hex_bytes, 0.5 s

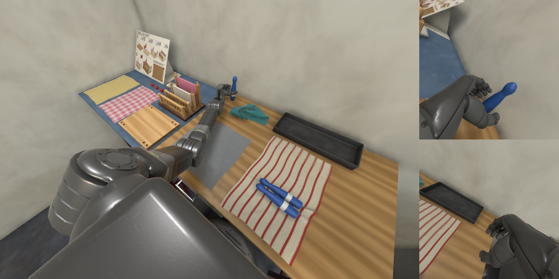R 523 342 111, -13 99 11, 65 0 76, 42, tips 15 18 124, 21 75 126, 4 75 126, -12 76 122, -27 78 109. L 121 482 765, 84 17 52, 53 0 -85, 51, tips 15 -15 124, 21 -81 126, 5 -81 126, -13 -81 122, -28 -83 109. Base. Head 40 49. Camera 1365, -3 78 62, 100 3 0

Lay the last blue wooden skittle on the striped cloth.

8008008008008008008FE8008008008008008008008008008008008008008008008027FE880800800800744800800800800800800800800800800800800800800800800800800800800
